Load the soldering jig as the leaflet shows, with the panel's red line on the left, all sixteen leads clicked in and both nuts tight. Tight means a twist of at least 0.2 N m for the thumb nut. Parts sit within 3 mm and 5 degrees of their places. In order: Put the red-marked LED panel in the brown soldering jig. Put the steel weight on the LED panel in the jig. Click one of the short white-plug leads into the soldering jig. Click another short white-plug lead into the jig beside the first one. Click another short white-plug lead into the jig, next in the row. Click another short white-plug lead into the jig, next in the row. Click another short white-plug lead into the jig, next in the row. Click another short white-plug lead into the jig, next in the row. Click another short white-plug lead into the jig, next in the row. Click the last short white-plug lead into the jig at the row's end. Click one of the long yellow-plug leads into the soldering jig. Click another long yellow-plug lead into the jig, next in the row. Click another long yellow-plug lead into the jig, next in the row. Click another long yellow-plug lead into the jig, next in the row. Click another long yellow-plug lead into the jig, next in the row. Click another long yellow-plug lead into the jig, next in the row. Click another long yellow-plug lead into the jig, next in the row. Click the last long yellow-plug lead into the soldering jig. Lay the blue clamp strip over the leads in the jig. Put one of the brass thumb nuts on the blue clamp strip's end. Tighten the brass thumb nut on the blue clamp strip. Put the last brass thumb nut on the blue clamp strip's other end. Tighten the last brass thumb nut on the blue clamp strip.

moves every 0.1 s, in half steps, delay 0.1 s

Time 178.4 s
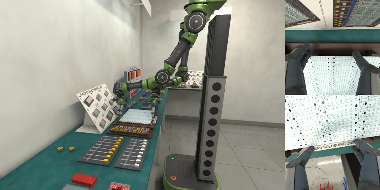C514 R525609527501600500528500596100t500443648i512562648m488558649e593539601 L460609539500600500528500596109t500562647i512435647m488437648e537528509

Rt500494499i500502500 Li500499500m500497499
Rt500495499m500504499 L508504500
Rt500495499i500502499
Ri500502499 Li500499500
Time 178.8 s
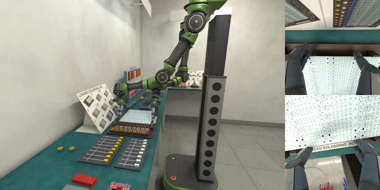C514 R525610527500600500528500596109t500438647i512564648m488564647e593539601 L460610539499600500527500596113t500565647i512434647m488436648e537528509

Rt500496499m500502500
R496498501t500496499i500503500
R502498501 L504502499
R507496498t500496499 L502500501
R511492499 L498496501i500501500
R513484497i500501499 L495486503
